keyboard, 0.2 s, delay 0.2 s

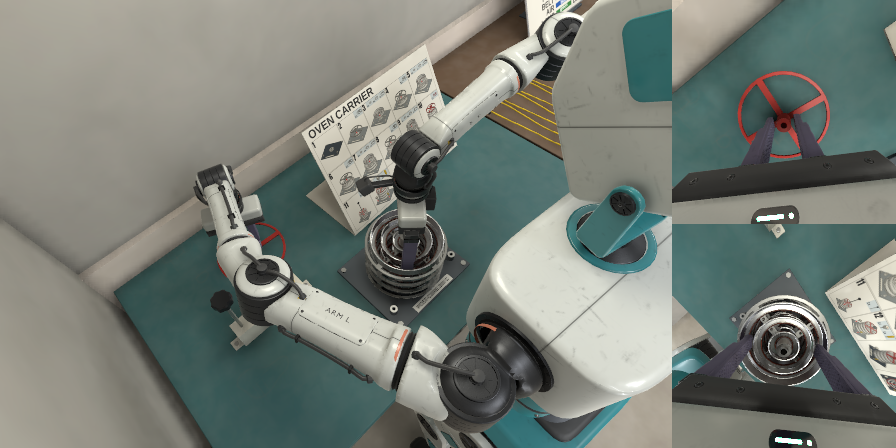R 87 755 455, 0 100 0, 5 0 100, 116. L -292 870 519, 0 100 1, 96 0 28, 36. Base. Camera 895, -7 83 55, 100 8 0

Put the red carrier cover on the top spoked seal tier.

R> r3 L> d1 r3 x36
